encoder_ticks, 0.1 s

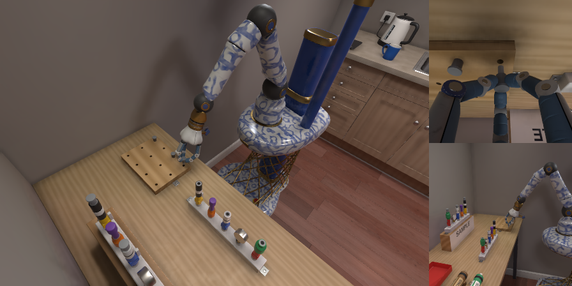R joints 2 24 -1 123 26 11 -97, 538 -1 874, 40 6 -92, 30 93 19, 13, tips 0 -12 145, 13 7 146, -14 8 146. Torso joints 502. Base. Camera 833 536 1587, -45 -54 -71, -81 59 7
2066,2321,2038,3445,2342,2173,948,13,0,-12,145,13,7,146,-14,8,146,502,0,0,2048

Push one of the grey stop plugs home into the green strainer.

1942,2272,1945,3431,2289,2236,1050,0,0,2,137,-7,-3,133,7,-4,133,502,0,0,2048
